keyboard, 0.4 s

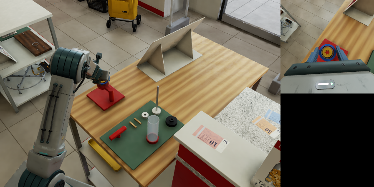R -199 909 1017, 11 78 62, 99 0 -17, 57. Camera 1044, 0 71 71, 100 0 0

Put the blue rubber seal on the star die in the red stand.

> f17 x10
